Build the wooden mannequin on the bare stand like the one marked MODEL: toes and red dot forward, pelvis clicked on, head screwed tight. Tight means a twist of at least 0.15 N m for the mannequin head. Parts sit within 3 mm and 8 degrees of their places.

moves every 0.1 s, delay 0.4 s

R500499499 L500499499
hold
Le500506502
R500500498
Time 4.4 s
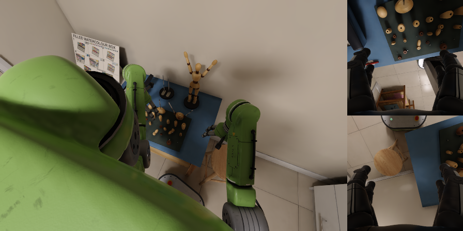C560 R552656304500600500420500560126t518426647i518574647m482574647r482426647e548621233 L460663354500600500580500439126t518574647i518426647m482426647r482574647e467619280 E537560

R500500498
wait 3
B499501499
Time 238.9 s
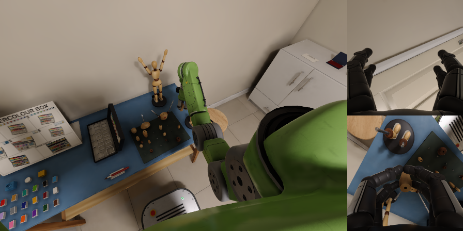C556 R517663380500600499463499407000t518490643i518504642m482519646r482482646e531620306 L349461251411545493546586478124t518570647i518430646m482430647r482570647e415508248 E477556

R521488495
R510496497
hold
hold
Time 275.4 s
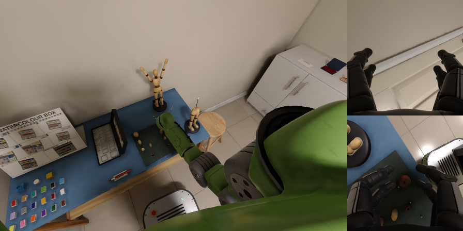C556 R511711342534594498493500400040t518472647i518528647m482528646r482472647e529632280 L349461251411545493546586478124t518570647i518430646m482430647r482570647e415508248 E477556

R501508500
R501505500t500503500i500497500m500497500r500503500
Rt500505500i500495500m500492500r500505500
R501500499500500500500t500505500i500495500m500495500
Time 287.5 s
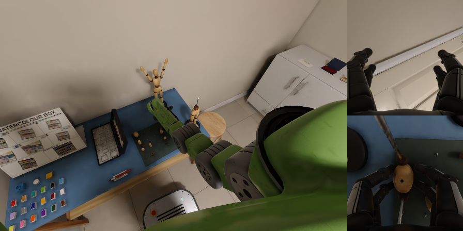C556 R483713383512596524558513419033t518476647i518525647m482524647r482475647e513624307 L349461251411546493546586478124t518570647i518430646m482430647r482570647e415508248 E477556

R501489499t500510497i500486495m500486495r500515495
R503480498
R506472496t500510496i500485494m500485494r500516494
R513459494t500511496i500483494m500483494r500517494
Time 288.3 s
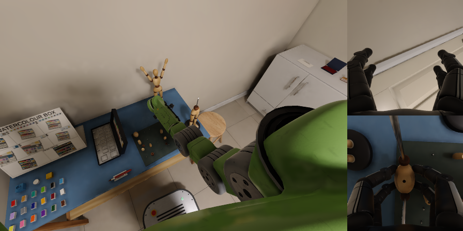C556 R484706382512596525558513420025t519479646i518520645m482520645r482480645e515624303 L349461251411546493546586478124t518570647i518430646m482430647r482570647e415508248 E477556

R535441498t499514495
R535441499499501499500
R535441499499502499500
R535440499
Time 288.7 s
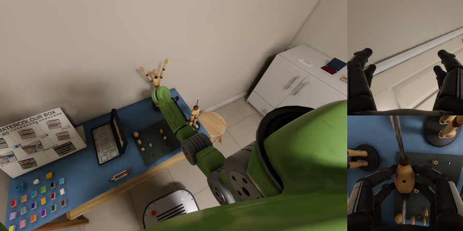C556 R493684380512596525557514419024t519480645i518520645m482519645r482480645e522624296 L349461251411545493546586478124t518570647i518430646m482430647r482570647e415508248 E477556

R534440498499502500500
R533439498
R532440496499501499500
R529442494
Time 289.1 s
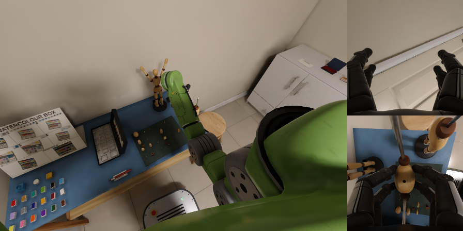C556 R507660380512596525556514418024t518480645i518520645m482520645r482480645e527618294 L349461251411545493546586478124t518570647i518430646m482430647r482570647e415508248 E477556

R525449493499501499500e505474506
R517464494e503484506
R510479496e502491504
R505492498e501496503
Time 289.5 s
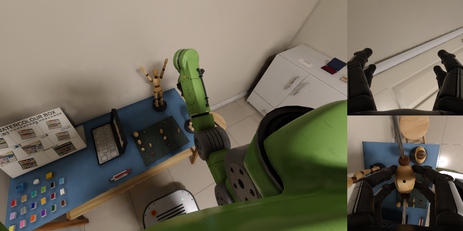C556 R520635379512596525555515417024t518480645i518520645m482520645r482480645e531607295 L349461251411545493546586478124t518570647i518430646m482430647r482570647e415508248 E477556

hold
hold
R501499499
R502501499
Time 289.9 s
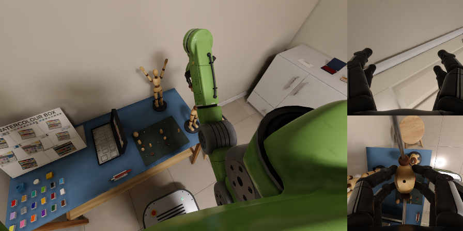C556 R527620377513596524554514417024t518480645i518520645m482520645r482480645e533600297 L349461251411545493546586478124t518570647i518430646m482430647r482570647e415508248 E477556

R505509499
R509519500
R512526501499500500500
R512527501
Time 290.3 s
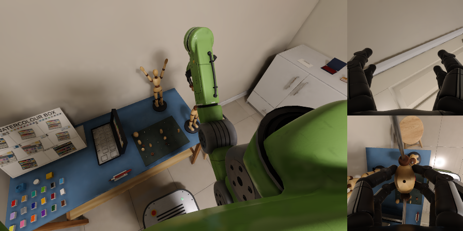C556 R527620377513596524554513417024t518480645i518520645m482520645r482480645e533599297 L349461251411545493546586478124t518570647i518430646m482430647r482570647e415508248 E477556

R511523501
R508518500500499500500
R504513499
R501509498
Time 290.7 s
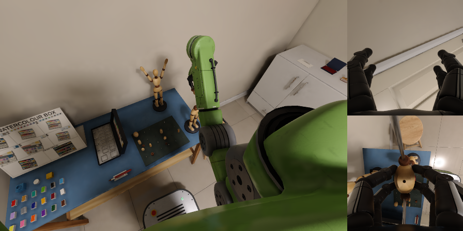C556 R531628377514596523554512417024t518480645i518520645m482520645r482480645e534604297 L349461251411546493546586478124t518570647i518430646m482430647r482570647e415508248 E477556

R500507498
R500508498
R500508499
hold
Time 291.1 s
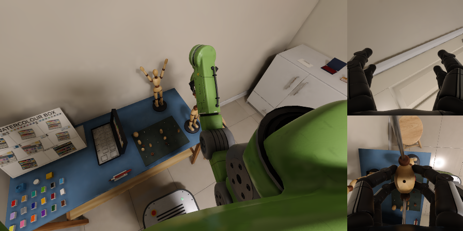C556 R533635378513596523555512417024t518480645i518520645m482519645r482480645e535610295 L349461251411545493546586478124t518570647i518430646m482430647r482570647e415508248 E477556

hold
Ri500480493m500480492
R501509499
R501518498
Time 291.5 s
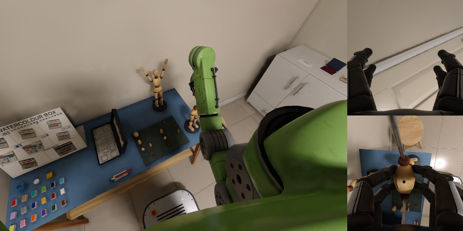C556 R533635378514596524555513417024t519480645i518519644m482519645r482480645e535611296 L349461251411546493546586478124t518570647i518430646m482430647r482570647e415508249 E477556

R501529498
R502533499
R502536499i500485494m500485495r500518493
R501532499500500500500t500514495i500483493m500486495r500515494
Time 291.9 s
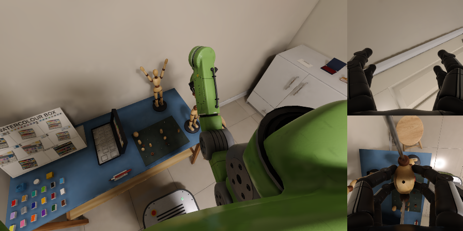C556 R533636378513596524555513417023t519480645i518519645m482518644r482481645e535611296 L349461252411546493546586478124t518570647i518430646m482430647r482570647e415508249 E477556

R501526498t500491505i500514507m500512506r500488506
R500518498500500500500i500514507m500512506r500488506
R500499499500500500500
hold
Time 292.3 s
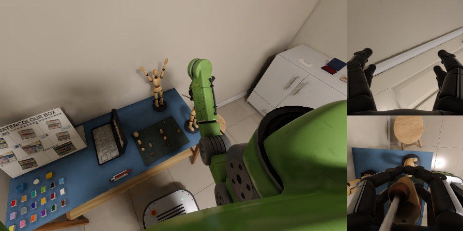C556 R533650377513596523555512417000t518491641i518504640m482506640r482494640e536618293 L349461251411546493546586478124t518570647i518430646m482430647r482570647e415508248 E477556

hold
hold
R502500499
hold
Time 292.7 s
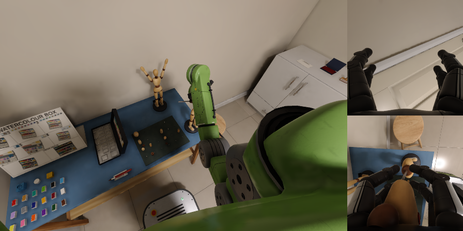C556 R533653378514596524555512417018t518483646i518516646m482517646r482483646e536621293 L349461251411546493546586478124t518570647i518430646m482430647r482570647e415508250 E477556

hold
hold
hold
L504503508495501500500t500496500i500503500m500502500r500498500
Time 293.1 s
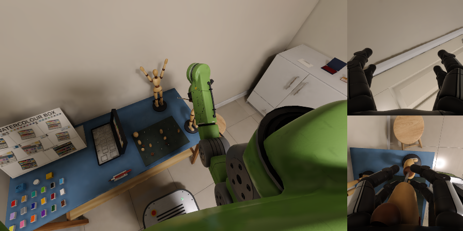C556 R533653377514596523555512417019t518482646i518517647m482518646r482483646e536620292 L349461251411545493546586478124t518570647i518430646m482430647r482570647e415508248 E477556

L506508515490502500500t500491500i500509500m500508500r500492500
L506515521485502499500t500488500i500512500m500511500r500489500e501516528
Re500500501 L505521523483500497500t500490500i500512500m500511500r500489500e504520530
L505529526480497495500t500494500i500512500m500510500r500490500
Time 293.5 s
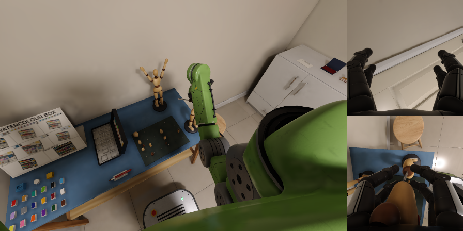C556 R533653378514596523555512417019t518482646i518517647m482518646r482483646e536621292 L349461251411545493546586478124t518570647i518430646m482430647r482570647e415508249 E477556

L506534527478495494500t500496500i500512500m500511500r500489500
L508540528475492492500t500496500i500512500m500511500r500489500
L511543529474490491500t500494499i500512500m500511499r500489499
L515545530473488491500t500493499i500512500m500511499r500489499
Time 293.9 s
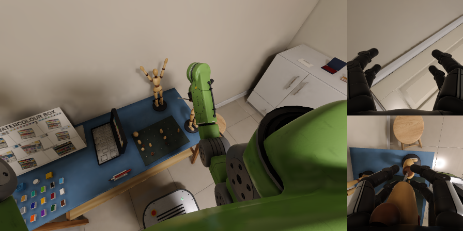C556 R533652378514596523555512417019t518482646i518517647m482518646r482483646e536620292 L351467260412545484547578459099t518557647i518443646m482442647r482558647e415513258 E477556

L519545530473487492500t500492500i500512500m500512500r500489500
L523542529473486494500t500491500i500512500m500512500r500488500
L526538528474486496500t500491500i500512500m500512500r500488500
L528536527475487498500t500491500i500512500m500512500r500488500
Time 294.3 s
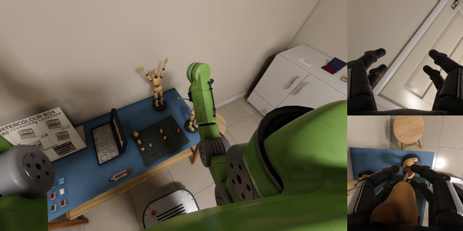C556 R533652377514596523555512417019t518482646i518517647m482518646r482483646e536620292 L355484271420544459560554441078t518551647i518457646m482454647r482546647e417527273 E477556

L529535527475487499500t500489500i500510500m500512500r500488500
L531533527476488500500t500488500i500505500m500505500r500494500
L532532528476488502500t500488500i500503500m500505500r500495500
L533531528477489504500t500489500m500503500r500497500
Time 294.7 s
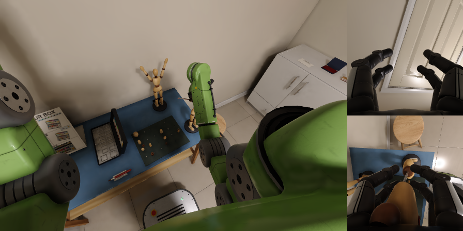C556 R533652377514596523555512417019t518482646i518517647m482518646r482483646e536620292 L364500283433529432574527438054t518541646i518471647m482468646r482532646e423543283 E477556

L534531528478490505500t500494498i500513496m500513496r500487496
L535531527479492506500t500499500i500501500m500502500r500498500
L535532527479493507500t500497499i500504499m500504499r500496499
L535531526480495508500t500486497i500514495m500515495r500486495
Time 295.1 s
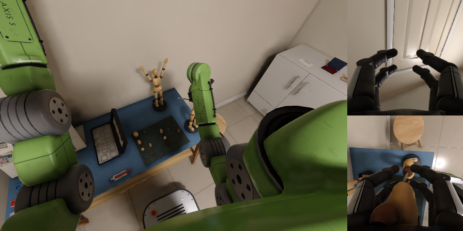C556 R533652377514596523555512417019t518482646i518517647m482518646r482483646e536620292 L378513294445501417583507445033t518527646i518478647m482476647r482523647e429559288 E477556

L535531525481496509500t500500501i500496501m500497501r500503501
L535532524482497509500t500502502
L535533523482497509500
L535533522482498509500
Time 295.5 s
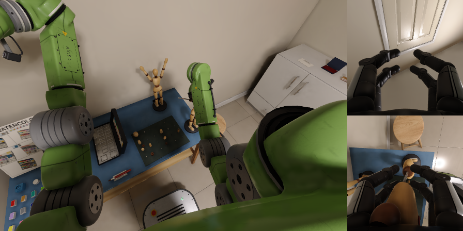C556 R533652377514596523555512417019t518482646i518517647m482518646r482483646e536620292 L392525306454471416588500452022t518522646i518483645m482483645r482517645e435573290 E477556

L535534521482500510500
L536535519482501510500
L536536518483502510500
L536536516484503510500
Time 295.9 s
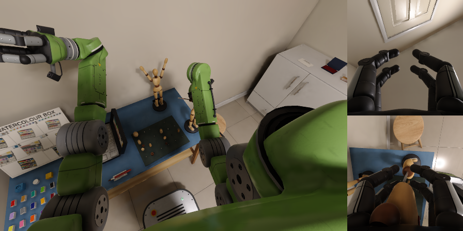C556 R533652377514596523555512417019t518482646i518517647m482518646r482483646e535620292 L407537317462445426590499456025t518521647i518480646m482480646r482520646e440586288 E477556

L535536515484504510500
L534536513484504509500
L533536512485504509500
L533536510485505508500
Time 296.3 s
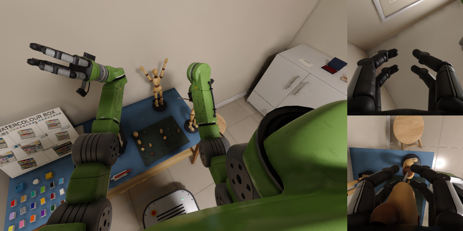C556 R533652377514596523555512417019t518482646i518517647m482518646r482483646e535620292 L422551326470423444589500453026t518521647i518479646m482480646r482520646e445596285 E477556

L533536510485505508500
L535538509484506509500
L537540508483507509500
L536540507483507508500
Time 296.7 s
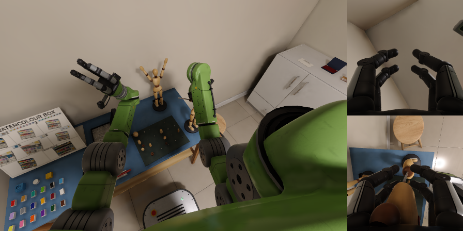C556 R533652377514596523555512417019t518482646i518517647m482518646r482483646e535620292 L437566333478409464585500448026t518521647i518479646m482479646r482521646e449604280 E477556

L535538506483506508500
L534538506483506508500
L534537505483506508500
L534538505483506508500
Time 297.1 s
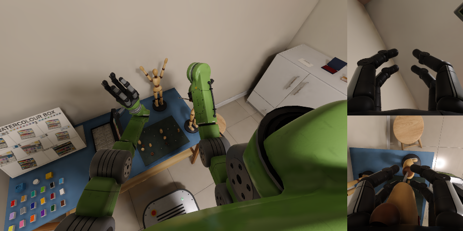C556 R533652377514596523555512417019t518482646i518517647m482518646r482483646e535620292 L452582338486402488580496441026t518521647i518479646m482479646r482521646e454608277 E477556

L535538504483505508500
L534538504483505508500
L534537503483505509500
L534537503484504509500
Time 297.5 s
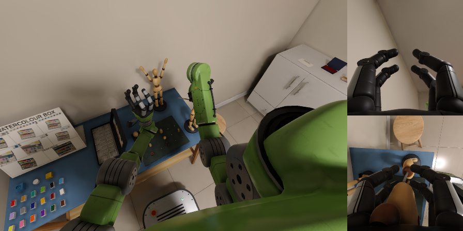C556 R533652377514596523555512417019t518482646i518517647m482518646r482483646e535620292 L467598341497401513576489436026t518521647i518479646m482479646r482521646e457615271 E477556

L533536503484503509500
L533535503484503510500
L533534502485503510500
L530532501486503510500
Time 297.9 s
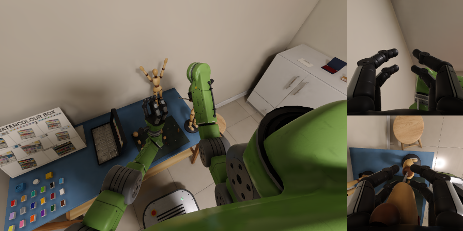C556 R533652377514596523555512417019t518482646i518517647m482518646r482483646e535620292 L481614344510407536573483434026t518521647i518479646m482479646r482521646e460621266 E477556

L526528501488502509500
L520521500491502507500
L513513500494501505500
L506506500
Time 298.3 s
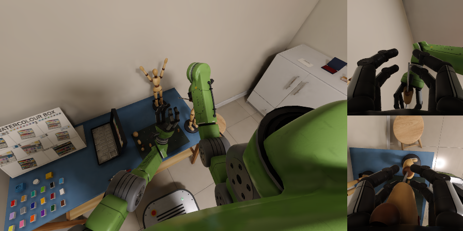C556 R533652378514596523555512417019t518482646i518517647m482518646r482483646e535620292 L496629346523419553573478435026t518521647i518479646m482479646r482521646e463624262 E477556

R500500499
hold
hold
hold
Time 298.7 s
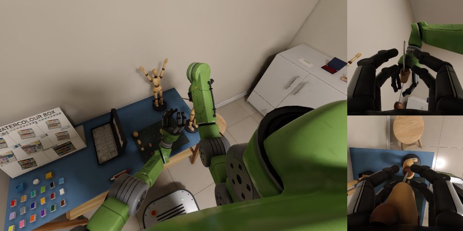C556 R533652378514596523555512417019t518482646i518517647m482518646r482483646e535620292 L503637346531428562573477436026t518521647i518479646m482479646r482521646e464625260 E477556

hold
L498499499
L497499499
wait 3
L504493504499500500500e500501497
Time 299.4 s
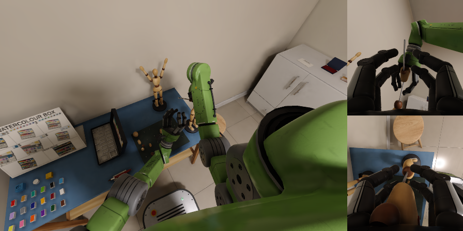C556 R533652378514596523555512417019t518482646i518517647m482518646r482483646e535620292 L503638347531428562573477436026t518521647i518479646m482479646r482521646e464625260 E477556

L507486510499499500500e500501496
L509482514e501499499
L509483515499499500500t500498499i500502500m500501500r500499500e502498501
Re500500501 L507485513t500495499i500505499m500505499r500495499e502499501
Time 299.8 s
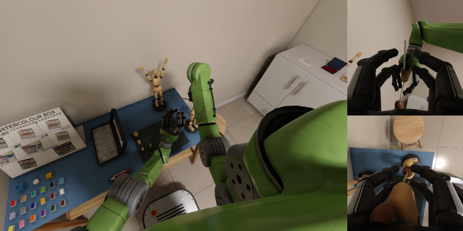C556 R533652378514596523555512417019t518482646i518517647m482518646r482483646e535620292 L503637347531428562574477436026t518521647i518479646m482479646r482521646e464625260 E477556

Re500498501 L505488509500499500500t500498499i500502500m500501500r500499500e501500500
L504490506t500496498i500506498m500506498r500494498
L504491506t500501501i500499501m500499501r500501501
L503491506
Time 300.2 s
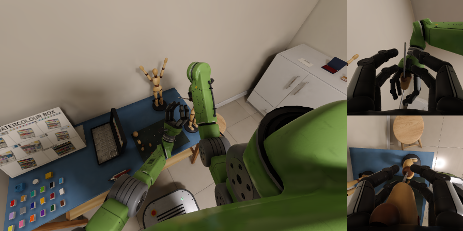C556 R533652378514596523555512417019t518482646i518517647m482518646r482483646e535619292 L507630353530429563574476437024t518520647i518480646m482480646r482520646e464625259 E477556

L502493505t500502501i500497501
L501495503
L500498500
hold
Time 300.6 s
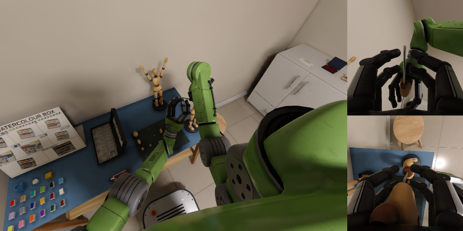C556 R533651378514596523555512417019t518482646i518517647m482518646r482483646e535619292 L508626356530428563575476438018t518517646i518483646m482483646r482517646e465624260 E477556

hold
hold
L499500499i500501500m500502500r500498500
Lt500498500i500503500m500503500r500497500
L499500499t500495500i500505500m500506500r500494500
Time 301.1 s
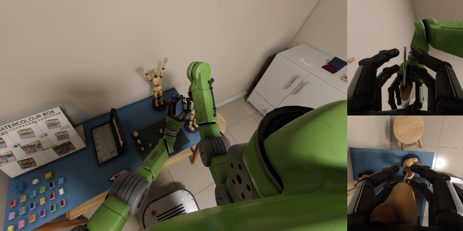C556 R533651378514596523555512417019t518482646i518517647m482518646r482483646e535619292 L509624358530429563575476438022t518519646i518481647m482481647r482519647e465623261 E477556

Li500505500m500506500r500494500
Lt500495500i500505500m500506500r500494500
Lt500495500i500505500m500506500r500494500
Lt500495500i500505500m500506500r500494500
Lt500495500i500505500m500506500r500494500
Lt500495500i500505500m500501499r500499499
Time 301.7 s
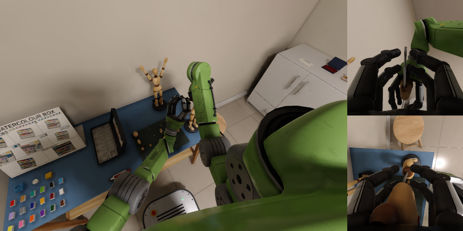C556 R533651378514596523555512417019t518482646i518517647m482518646r482483646e535619292 L509625358530429563575476438014t518515646i518485647m482486647r482514647e465623261 E477556

Lt501500500i500502500
Lt500492496i500512494m500515493r500485493
Lt500485491i500523487m500527486r500474486
Lt500478487i500531480m500534479r500466479
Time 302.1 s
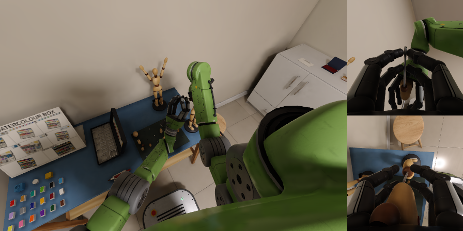C556 R533651378514596523555512417019t518482646i518517647m482518646r482483646e535619292 L509625358530429563575476438003t518509647i518490647m482491648r482509648e465623261 E477556

Lt500479488i500530482m500533480r500467480
Li500529482m500532480
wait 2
Rt500494500i500506500m500506500r500494500
Rt500488500i500512500m500512500r500488500
Rt500484500i500517500m500517500r500483500
Rt500482500i500519500m500519500r500481500
Rt500485500i500516500m500516500r500484500
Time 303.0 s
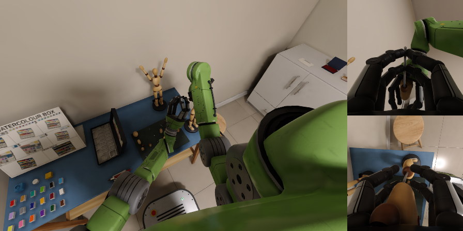C556 R533651378514596523555512417019t518482646i518517647m482518646r482483646e535619292 L509625358530429563575476438000t519507646i518492646m482493646r482507646e465623261 E477556

Rt500491500
hold
hold
hold
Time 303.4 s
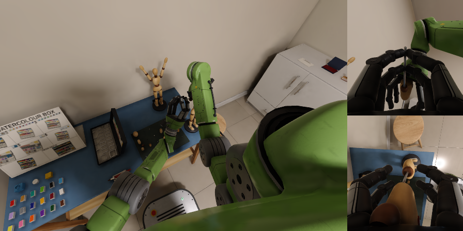C556 R533651377514596523555512417051t518466646i518533647m482533647r482467646e535619292 L509625358530429563575476438000t519507646i518492646m482493646r482507646e465623261 E477556

R500499499
R500498499
hold
R499497499
R499497499
R499496499
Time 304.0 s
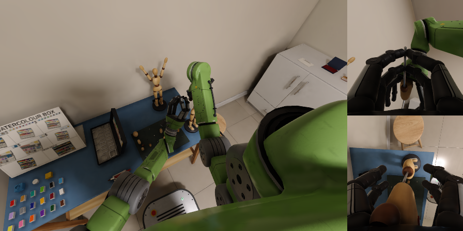C556 R533651377514596523555512417069t518457646i518543647m482543647r482457646e535619292 L509625358530429563575476438000t519507646i518492646m482493646r482507646e465623261 E477556

R500496499
R500496498
R499496498
R499495498
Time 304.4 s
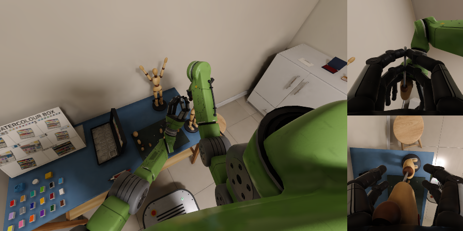C556 R533651377514596523555512417069t518457646i518543647m482543647r482457646e535618292 L509625358530429563575476438000t519507646i518492646m482493646r482507646e465623261 E477556

R499495499
R499492499
R499487499
R498484498
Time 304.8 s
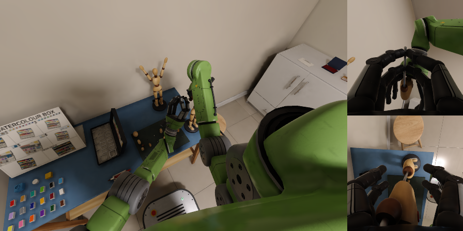C556 R533650377514596523555512417069t518457646i518543647m482543647r482457646e535618292 L509625357530429563575476438000t519507646i518492646m482493646r482507646e465623261 E477556

R498483498
R498480499
R498475499
R498470498
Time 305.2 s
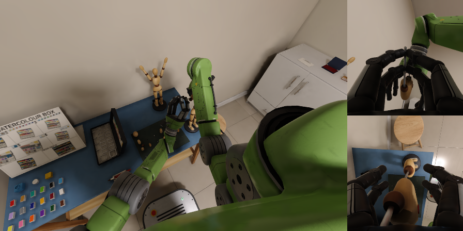C556 R532646377513596523555512417069t518457646i518543647m482543647r482457646e535616293 L509625357530429563575476438000t519507646i518492646m482493646r482507646e465623261 E477556

R497467498
R497466499
R497466499
R498469498
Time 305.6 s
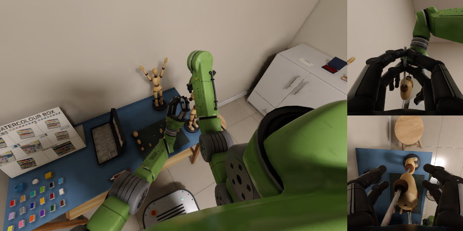C556 R532639377514596523555512417069t518457646i518543647m482543647r482457646e534612294 L509625357530429563575476438000t519507646i518492646m482493646r482507646e465623261 E477556

R498475498
R498483498
Lm501532481r501469481
R499497499
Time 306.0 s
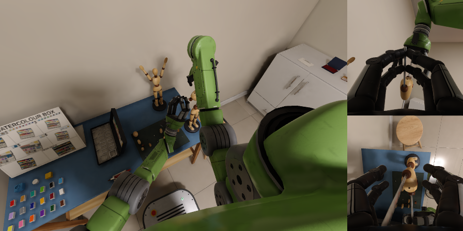C556 R531625377514596523555512417069t518457646i518543647m482543647r482457646e534603297 L509625357530429563575476438000t519507646i518492646m482493646r482507646e465623261 E477556

hold
hold
R501499499 L499497498
R504498501 L499495498
